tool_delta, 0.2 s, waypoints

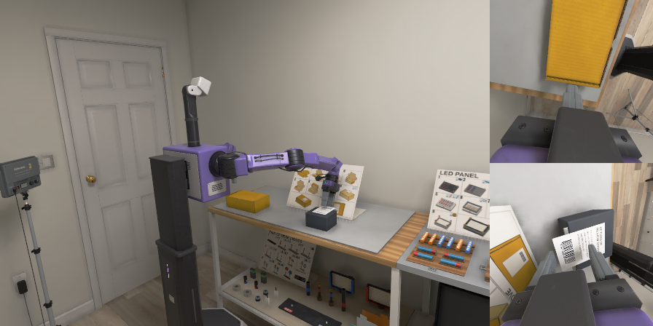R 397 551 1509, -25 93 -28, -62 -38 -69, 64. L -100 496 1895, 11 99 -9, -65 0 -76, 0. Base. Camera 655, -1 20 98, 100 6 0

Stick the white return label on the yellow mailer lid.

R500515500499500499500 L500500500501501499500 B500500500
